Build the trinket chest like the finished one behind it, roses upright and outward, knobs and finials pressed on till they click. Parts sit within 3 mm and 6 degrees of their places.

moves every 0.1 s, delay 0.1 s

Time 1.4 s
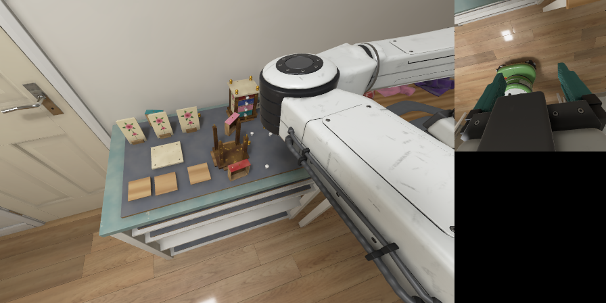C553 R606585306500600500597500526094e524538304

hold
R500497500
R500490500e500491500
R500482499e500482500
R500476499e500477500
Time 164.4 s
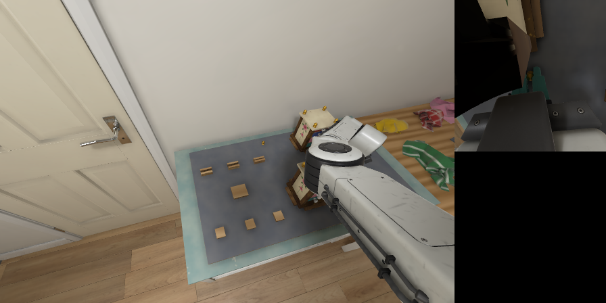C553 R601664340480598494474500597012e552575297

hold
R501490502
R502478503
R506467503
R509459501e494482509
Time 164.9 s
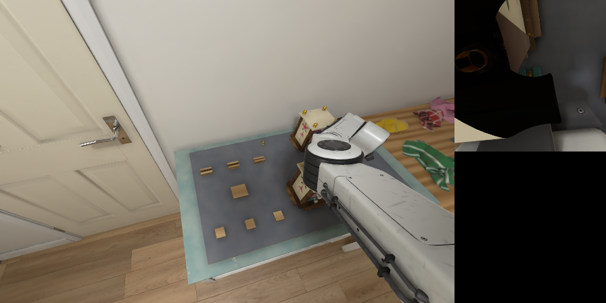C553 R601660341480598495474500597012e551574298

R509449500500503500500e490476511
R504442497500508500500e485474511
R494440496500515500500e476473509
R482443496499521499500e468473507
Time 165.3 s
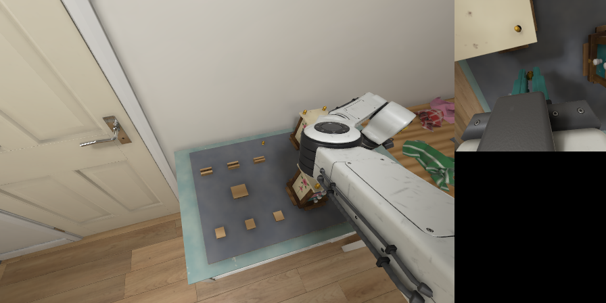C553 R605639341480598496479499598012e547565302

R470455496499526500500e460476502
R463469496500526501500e457481497
R469488496500520501500e467491494
R480502495499513501500e480499494
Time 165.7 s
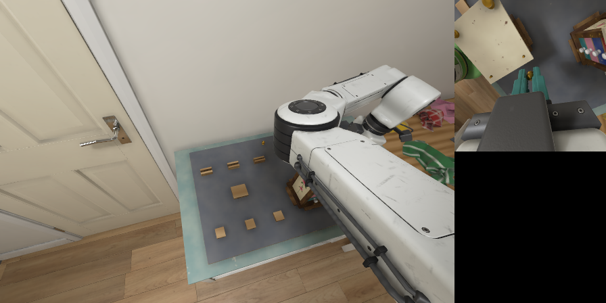C553 R593619339480598504514499599012e530554303

R491506496e490501496
hold
R500500500500500500500
hold
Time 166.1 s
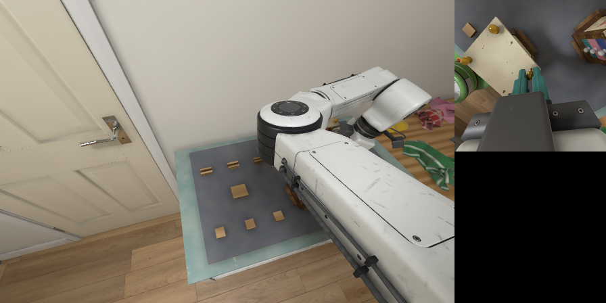C553 R588620338480598505525500597012e525554301

R500501501
R500506501
R500510500
R500511500
R500508500
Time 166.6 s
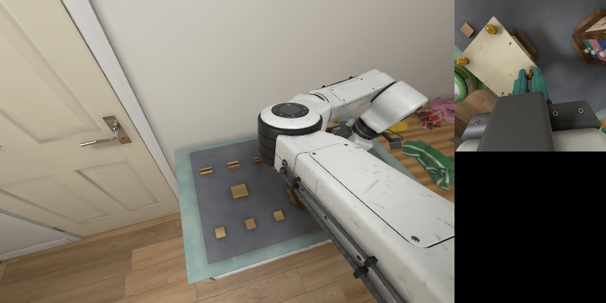C553 R588623338480598505525500597012e525555301

R500505500
hold
hold
hold
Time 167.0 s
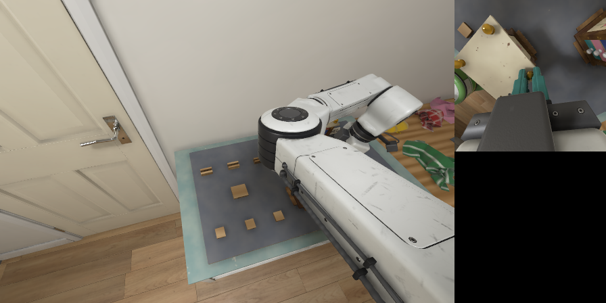C553 R588625338480598505525500597012e526557300

R500499500500500500510
R500499500500500500508
hold
hold
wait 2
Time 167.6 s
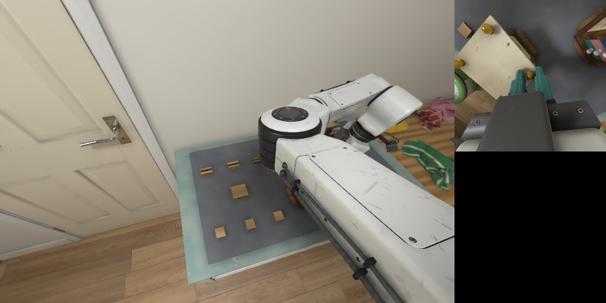C553 R588625338480598505525500597020e526557300

R500499499500500499500
R500495498499500494500
R499490498497500489500
R499487498497500486500
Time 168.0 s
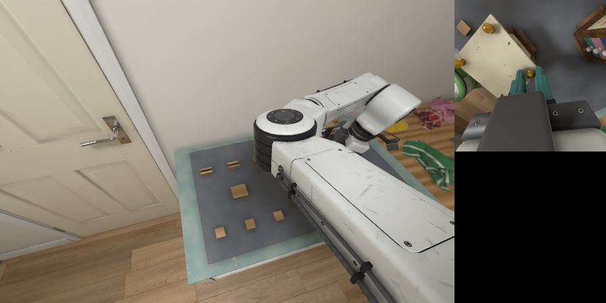C553 R588623338488599503525500597020e522558299

R499488498497500487479
R500493498498500492500
R500497499e496498499
hold
